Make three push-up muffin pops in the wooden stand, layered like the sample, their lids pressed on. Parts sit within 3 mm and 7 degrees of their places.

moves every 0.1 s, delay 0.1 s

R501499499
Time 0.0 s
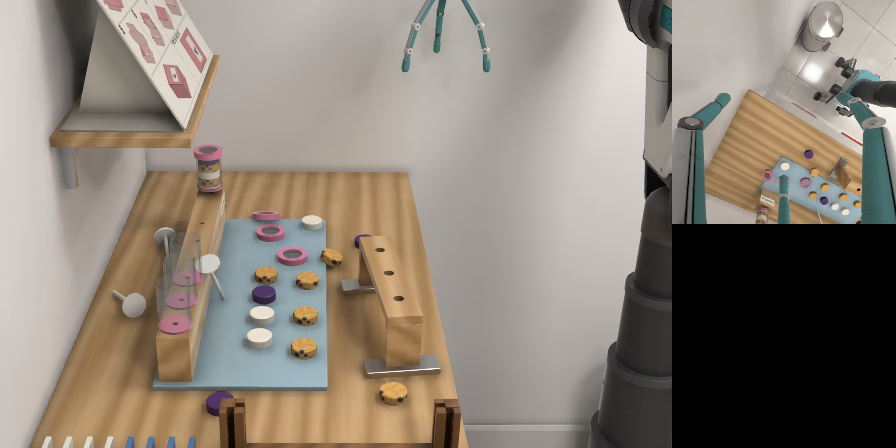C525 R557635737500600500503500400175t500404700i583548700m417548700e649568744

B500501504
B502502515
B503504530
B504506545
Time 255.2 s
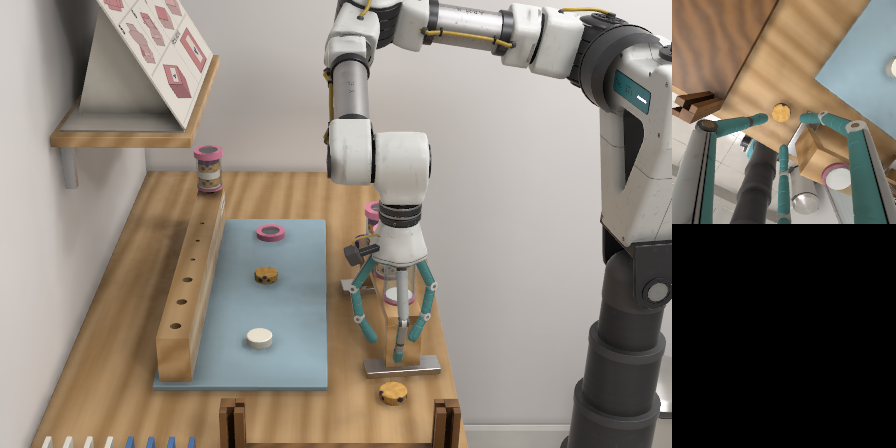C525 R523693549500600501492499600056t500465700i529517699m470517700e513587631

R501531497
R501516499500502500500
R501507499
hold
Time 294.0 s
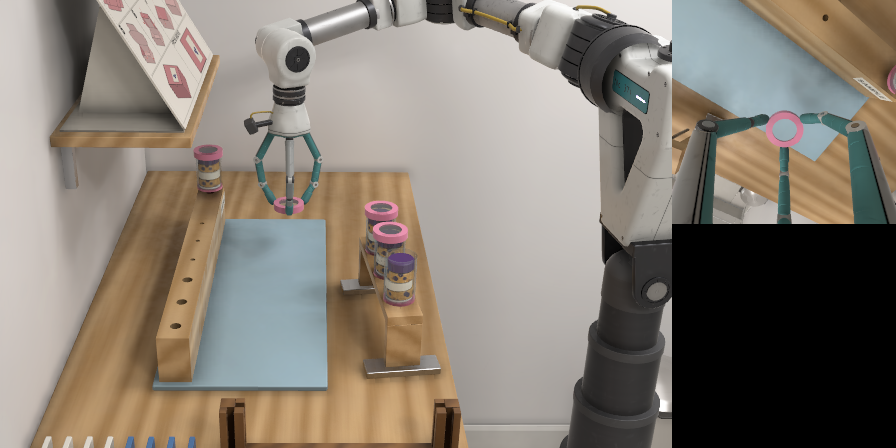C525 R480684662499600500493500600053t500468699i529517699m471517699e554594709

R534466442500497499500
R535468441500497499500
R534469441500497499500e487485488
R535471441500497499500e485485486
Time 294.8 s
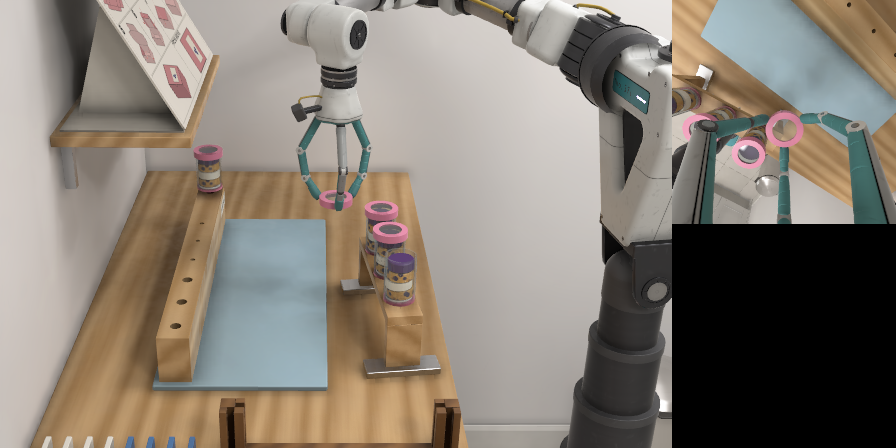C525 R502664623499600501486499599053t500468699i529517699m471517699e545584701

R536480438499497499500e475482467
R537482438500497500500
R537486437500497500500
R538491437
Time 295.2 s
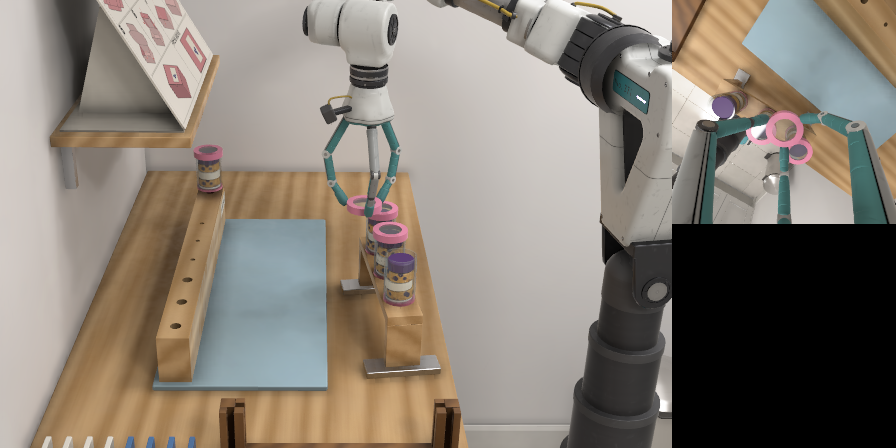C525 R514657602499600501482499598053t500468699i529517699m471517699e536577689

R535500440499498500500e475488452
R532510447499498499500
R523516462
R514518478
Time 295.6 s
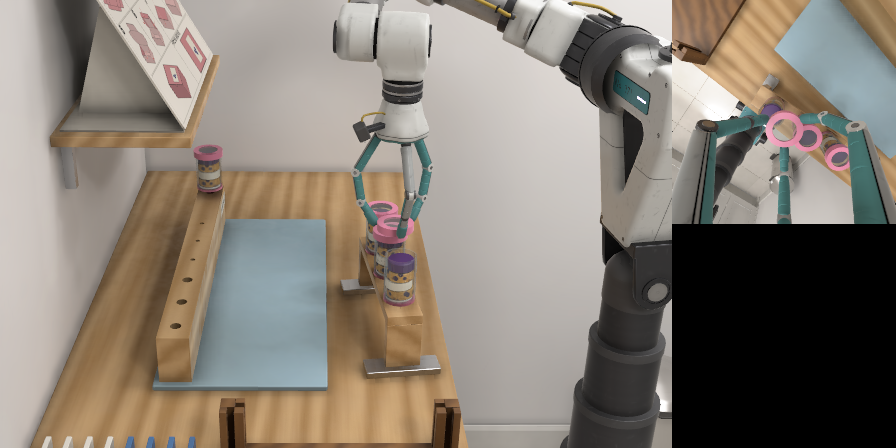C525 R525658583500600501480499598053t500468699i529517699m471517699e527572672

R506513491
hold
hold
hold
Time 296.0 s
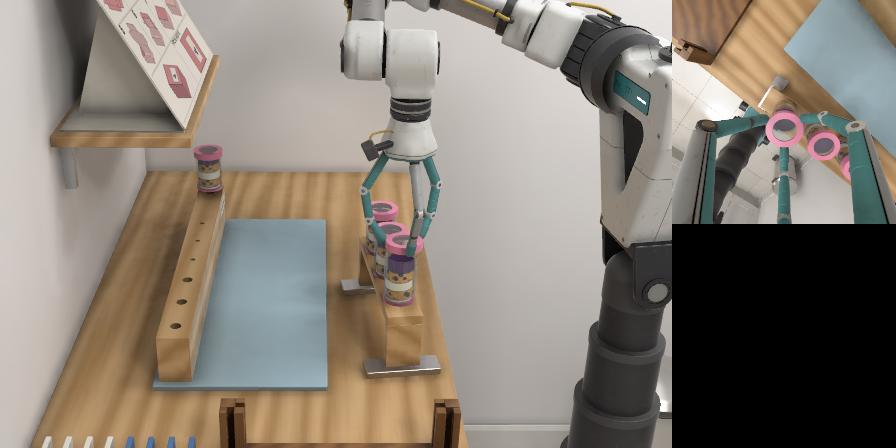C525 R527662579500600500480500598053t500468699i529517699m471517699e524574666

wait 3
R501500499
Rt500506499i489494497m511495497
hold
hold
R500501498501499501500
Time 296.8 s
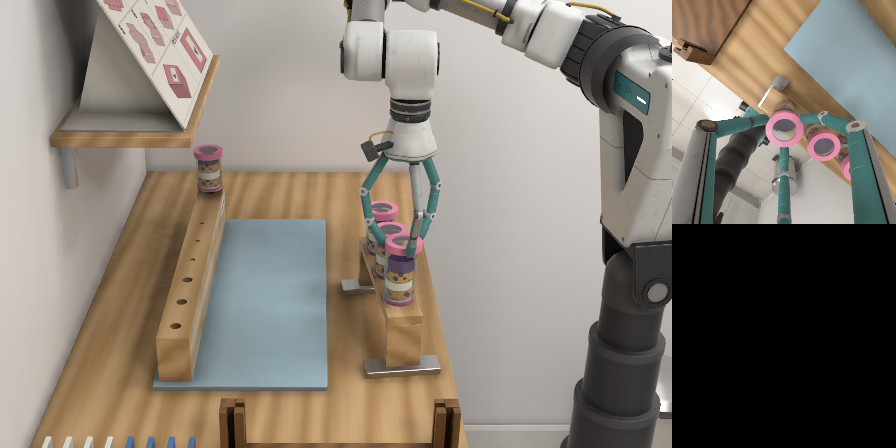C525 R527663579500600500480500598053t500468699i529517699m471517699e524574666

R498504497502499502500
R498506496
R499507497
hold
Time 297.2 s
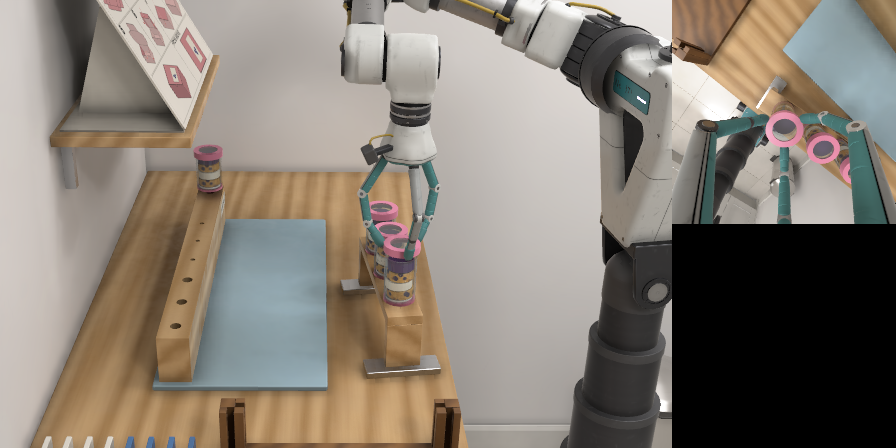C525 R526664579499600501479499598053t500468699i529517699m471517699e523574664

hold
hold
hold
hold
R501500498
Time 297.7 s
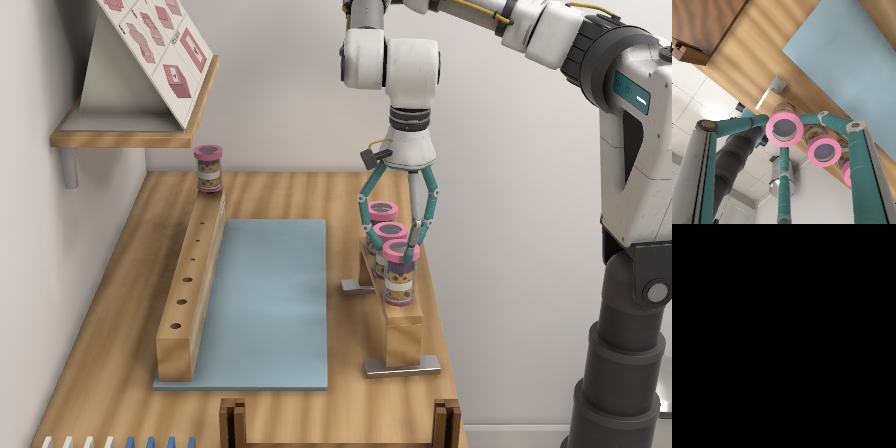C525 R526665579499600501479498598053t500468699i529517699m471517699e523575664

R502501498
R502503498
R501504499
R501504499
R501503499
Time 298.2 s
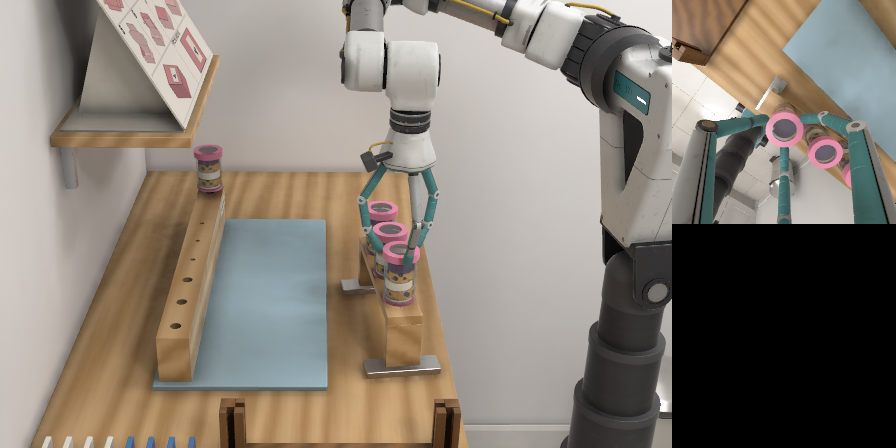C525 R526666579499600502479498598053t500468699i529517699m471517699e522575664

hold
hold
hold
hold
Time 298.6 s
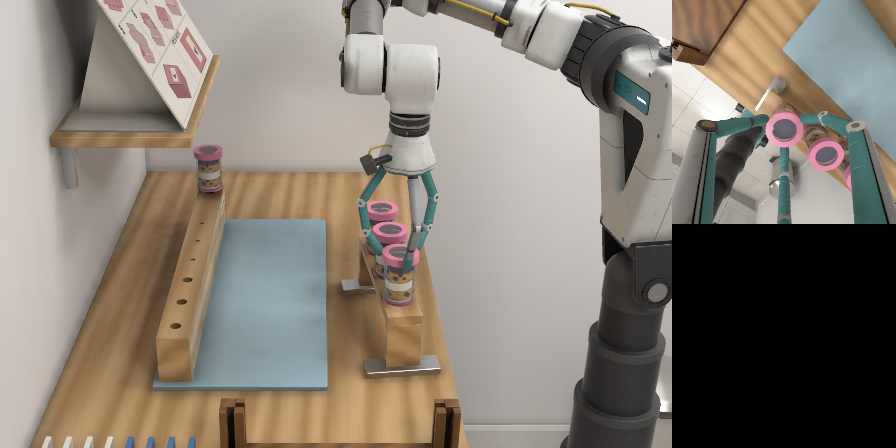C525 R526667579499600501479498598053t500468699i529517699m471517699e522576664

R501500499t500505500i491496498m508496499
Rt500502500i497498500m503499500
Rt500499500i501500500m499500500
Ri501501500m499501500
Rt500498500i502501500m499501500
Rt500498500i502501500m498501500
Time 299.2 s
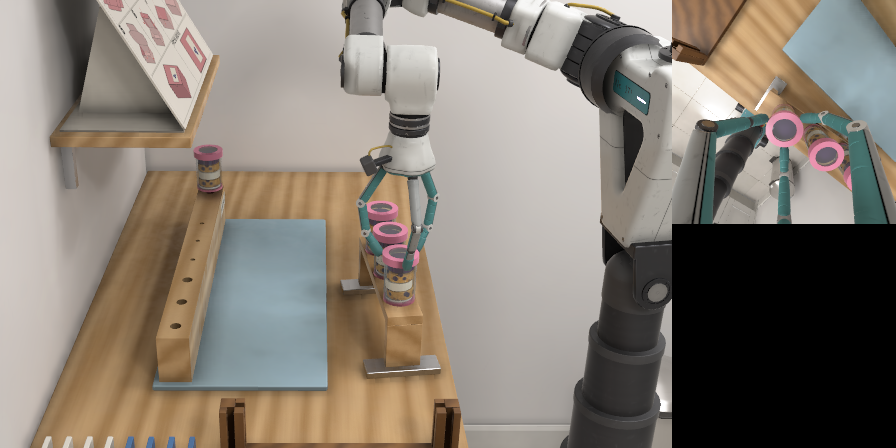C525 R526668579499600501479498598057t500466699i530518699m470518699e522576664

Rt500497500i502501500
Rt500497500
Ri501501500
Rt500498500i501501500m499500500
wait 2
